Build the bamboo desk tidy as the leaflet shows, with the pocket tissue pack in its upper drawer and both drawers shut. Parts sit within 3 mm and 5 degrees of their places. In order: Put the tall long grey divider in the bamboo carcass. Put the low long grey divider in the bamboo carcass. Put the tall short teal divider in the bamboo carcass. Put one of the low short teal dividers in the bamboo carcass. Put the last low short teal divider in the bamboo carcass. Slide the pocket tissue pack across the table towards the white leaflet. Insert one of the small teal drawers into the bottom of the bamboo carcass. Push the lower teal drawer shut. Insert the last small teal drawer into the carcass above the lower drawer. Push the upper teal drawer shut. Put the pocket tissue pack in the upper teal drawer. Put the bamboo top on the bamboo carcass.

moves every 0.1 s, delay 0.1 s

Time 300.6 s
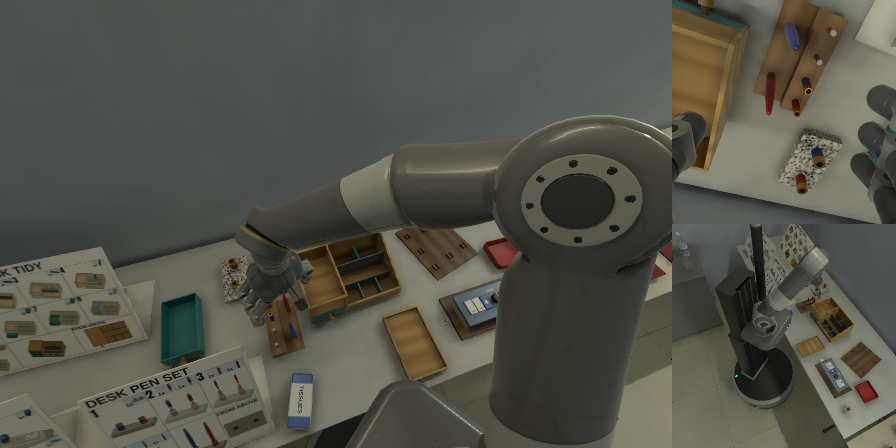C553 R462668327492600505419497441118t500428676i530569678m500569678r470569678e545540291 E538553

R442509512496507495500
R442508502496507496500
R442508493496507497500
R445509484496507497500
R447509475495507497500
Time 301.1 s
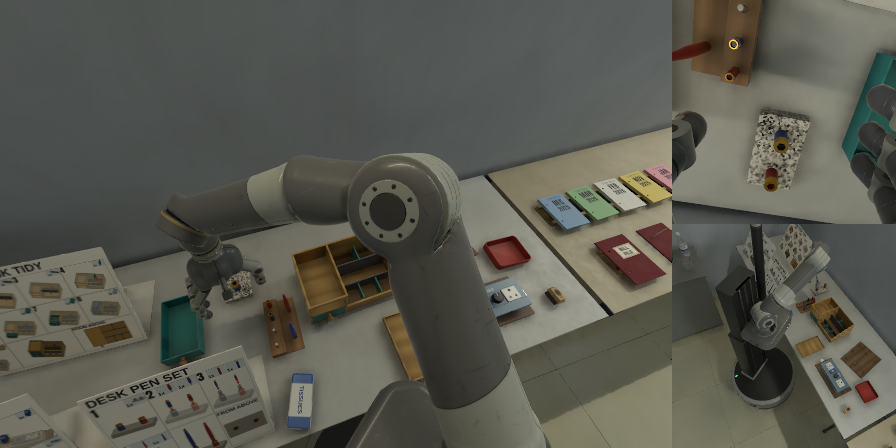C553 R434672329500600496412498453118t500428676i530569678m500569678r470569678e518559303 E538553

R448508469495506498500
R450508465496506498500
R452512465496505498500
R454517466497504499500
R464520473498503500500
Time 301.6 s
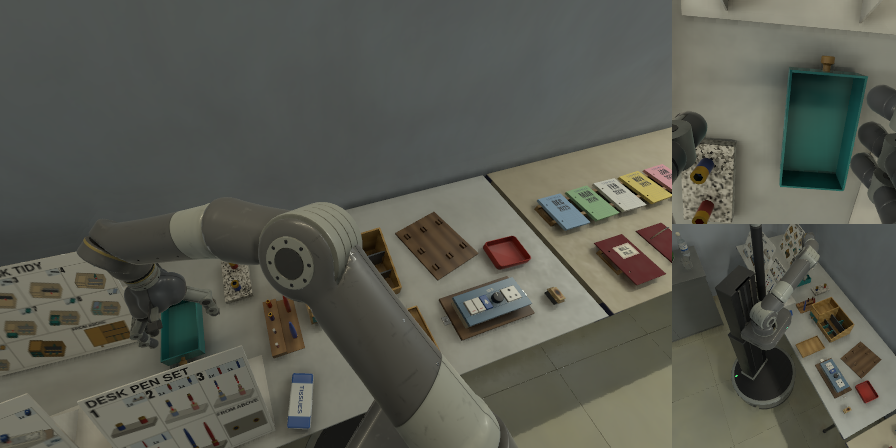C553 R406677312505599487407500464118t500428676i530569678m500569678r470569678e492575299 E538553

R478520483499502500500
R490515493
R497507498
R500501500
hold
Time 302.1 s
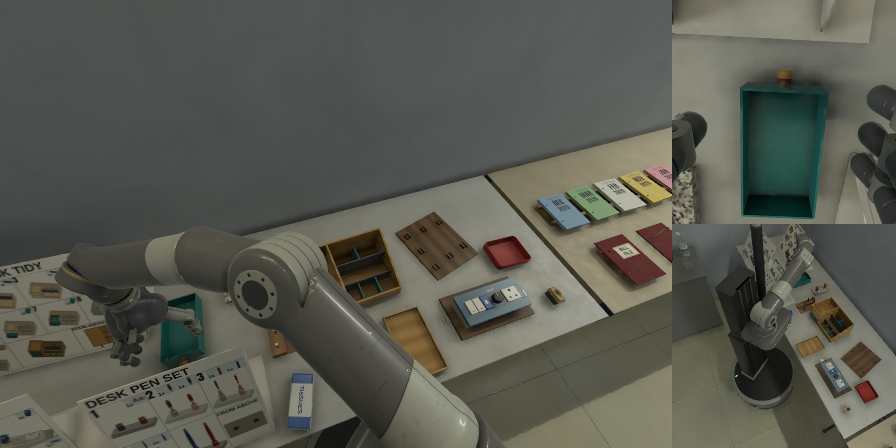C553 R394686303506599484406501467118t500428676i530569678m500569678r470569678e481585294 E538553

hold
R498511504
R495524508
R496540508
R498547505
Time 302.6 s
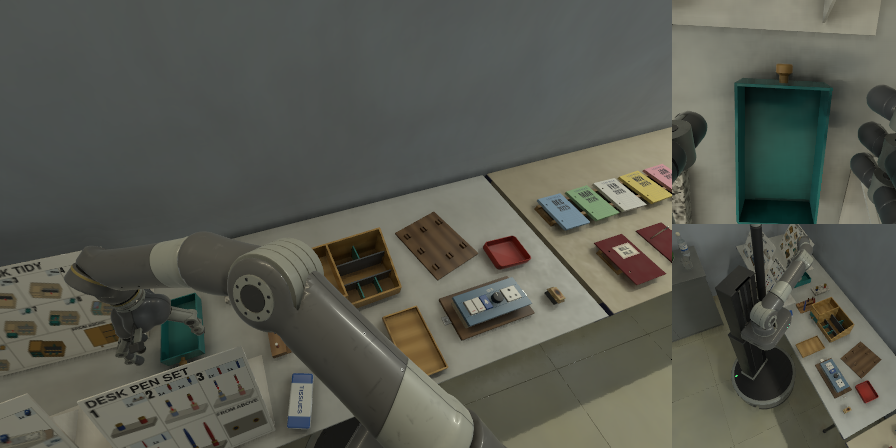C553 R393693306506599484406500467118t500428676i530569678m500569678r470569678e480589295 E538553

R499541501
R499528500e498519503
R500514500
hold
hold
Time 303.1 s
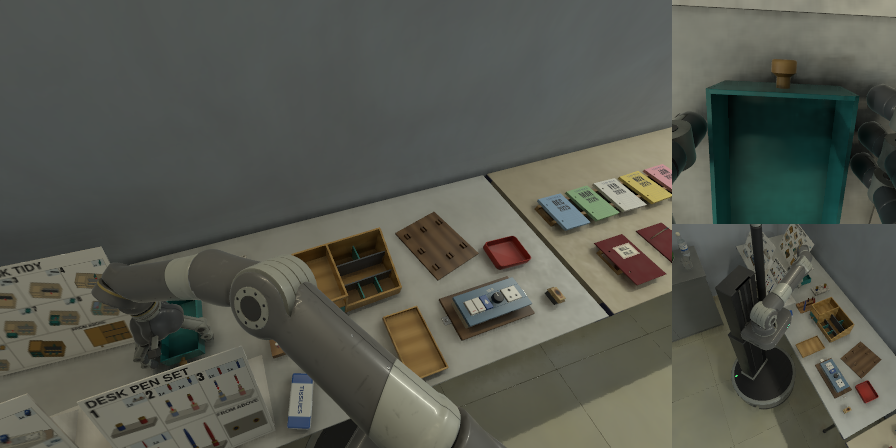C553 R393709306506599484406500467118t500428676i530569678m500569678r470569678e477602296 E538553

hold
Rt500507500i500496500m500496500r500496500
Rt500514500i500488500m500488500r500488500
Ri500488500m500488500r500488500
Ri500489500m500489500r500489500
R500500500t500492500i500495500m500495500r500495500
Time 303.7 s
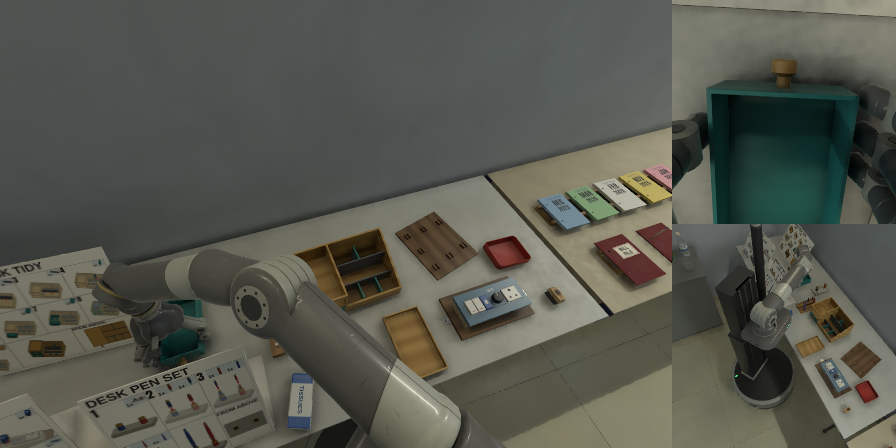C553 R393709307506599484406500467098t500438676i530560678m500560678r470560678e477601296 E538553

Rt500497500i500498500m500498500r500498500
Rt500509500i500496500m500496500r500496500
Rt500525499i500486500m500486500r500486500
Rt500526498i500484499m500484499r500484499
Rt500525498i500483499m500483499r500483499
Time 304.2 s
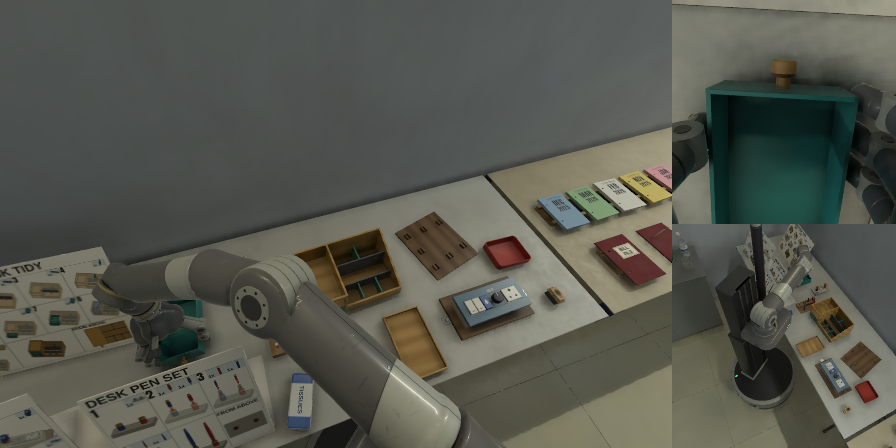C553 R393709307506599484406500467093t500438676i530555678m500555678r470555678e477601296 E538553

Rt500526498
Rt500525498i500485499m500485499r500485499
Rt500524499i500486499m500486499r500486499
Rt500523499
Rt500522499i500487499m500487499r500487499
R501498500
R501488500t500521499
R501475501
R505460503
R510451506i500488499m500488499r500488499
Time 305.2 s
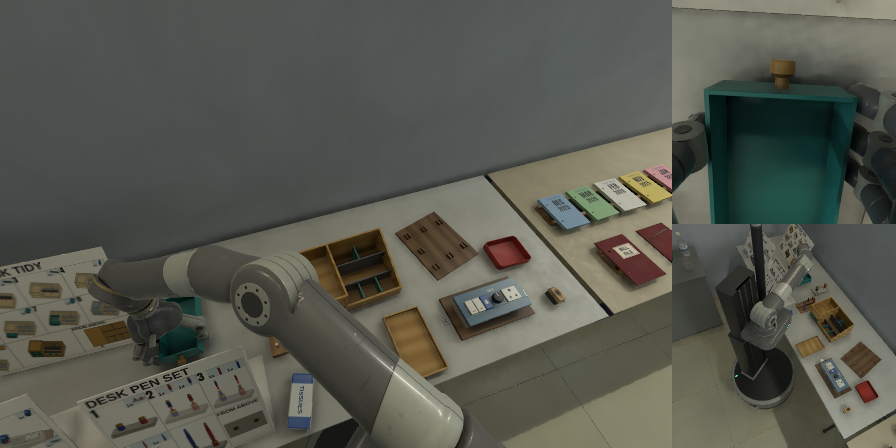C553 R393704307505599484406500467092t500438676i530554678m500554678r470553678e478598296 E538553

R517449512501499500500t500521499
R524454517
R532463522501500500500t500520499
R537471526
R543478530501500500500e536476513
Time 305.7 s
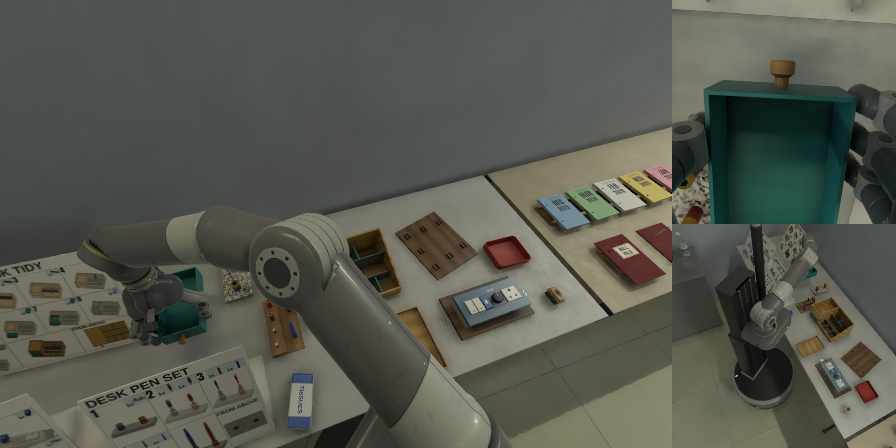C553 R402682313505599486406500466092t500438676i530554678m500554678r470553678e490578299 E538553

R547484533e539479514
R551488532501500500500
R552490529502499500500t500519500i500489500m500489500r500489500
R552491522
R550490517501500500500
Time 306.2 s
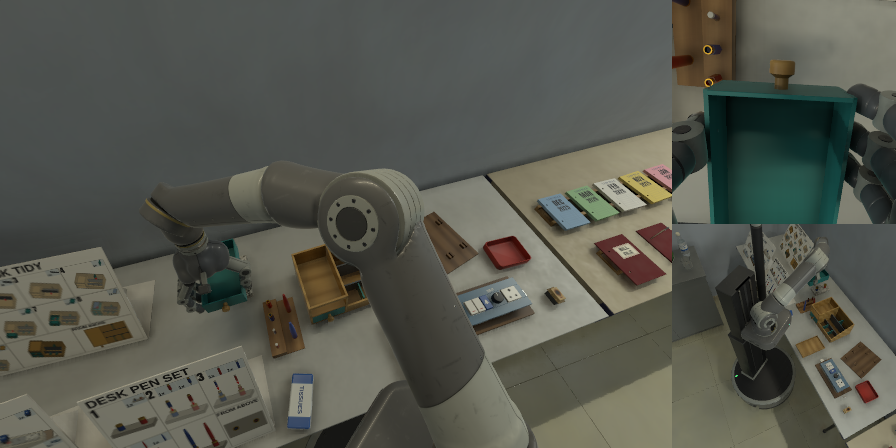C553 R427672329504599488406499466093t500437676i530554678m500553678r470553678e512565305 E538553

R549490509501500500500m500489499r500489499
R548489501501500499500t500521499
R547489492501500499500
R545490484502500500500
R542490475
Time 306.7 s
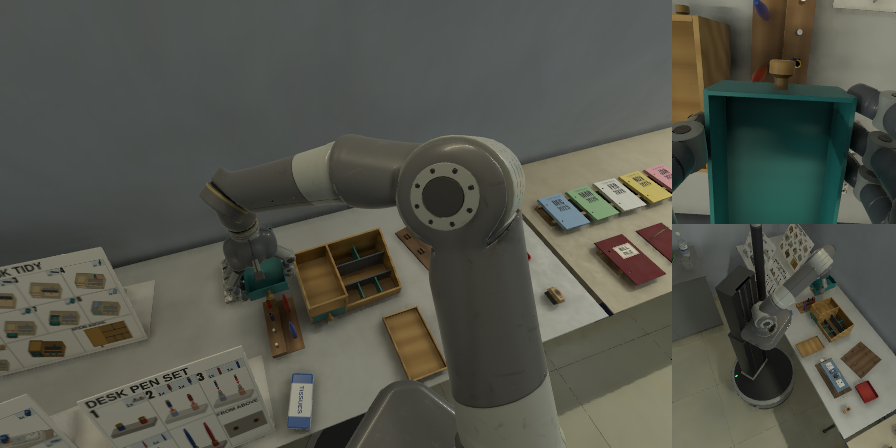C553 R454667335503599490406500465093t500437676i530554678m500553678r470553678e532551301 E538553

R539490467501500500500
R536491459501499500500
R534491453
R533491449501500500500e517473451
R532493449e513474445
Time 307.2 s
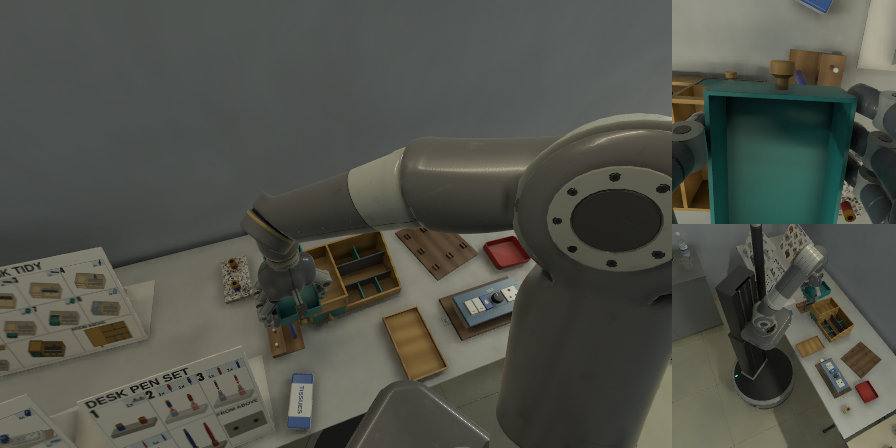C553 R477661315502600494407500464093t500437676i530554678m500553678r470553678e546534282 E538553

R531499452
R527507456500500500500
R522519465
R516526474
R509527486
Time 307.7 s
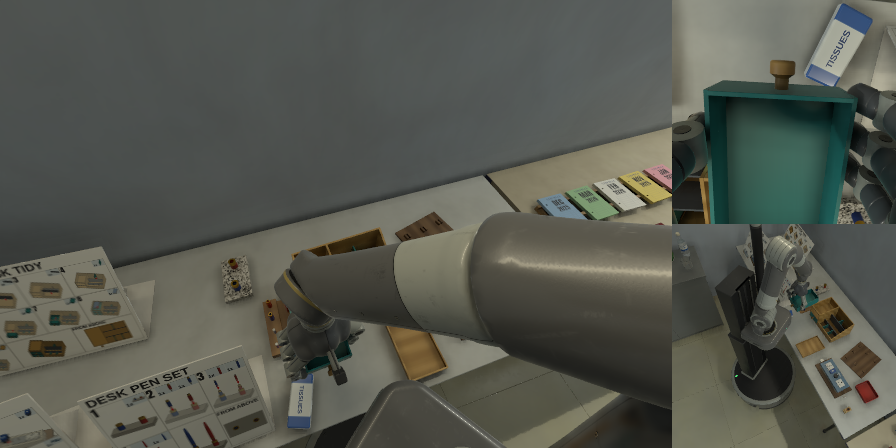C553 R493664292501600496406500465093t500437676i530554678m500554678r470553678e548523256 E538553

R503524494500499500500
R500514498
hold
R500499500
hold
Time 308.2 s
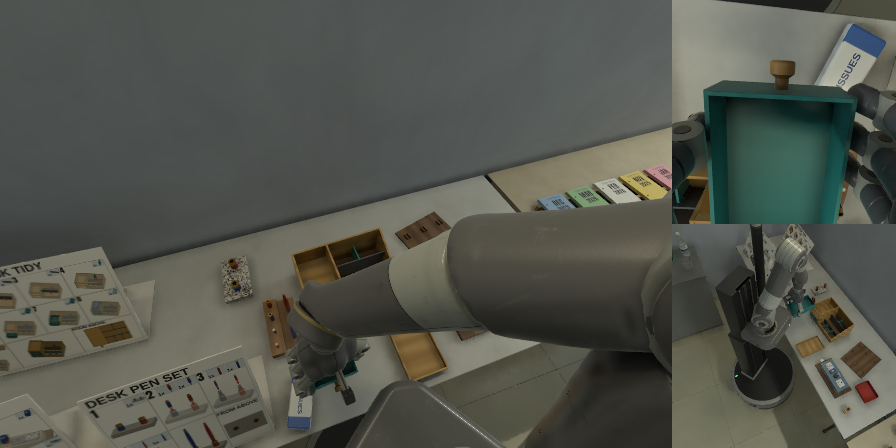C553 R496674287502600495407500464093t500437676i530554678m500554678r470553678e548526264 E538553

R501501500
R505511502499500499500
R510522505497500499500
R516534511494501499500
R521539513493501498500
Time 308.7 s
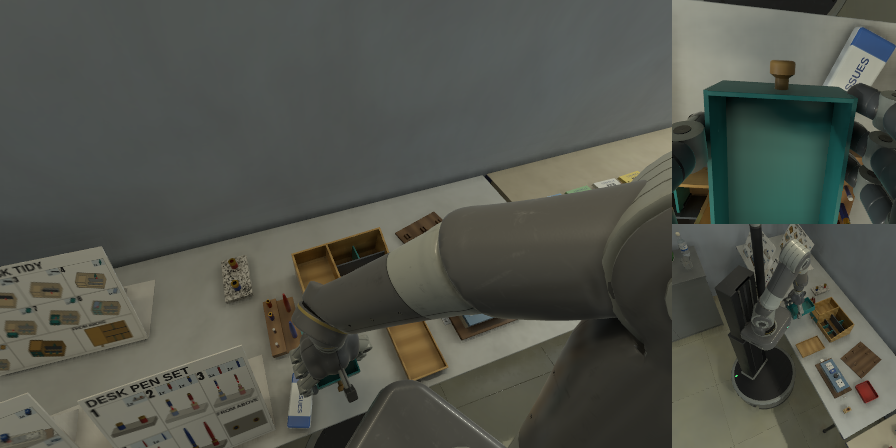C553 R497678288503600494407500464093t500437676i530554678m500554678r470553678e548529272 E538553

R520531511495500498500
R515517508
R508506504
R503501501
hold
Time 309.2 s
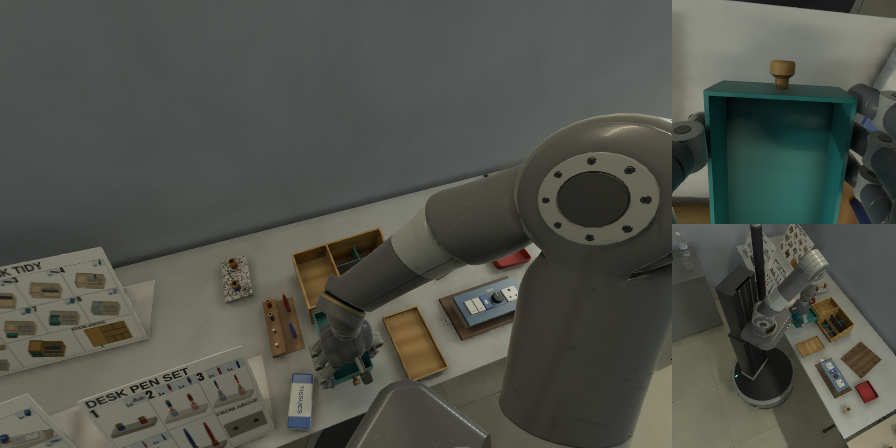C553 R506693293505599485407499464093t500437676i530554678m500554678r470553678e550539289 E538553

hold
R499499501
R499499503
R498499505
R498499506
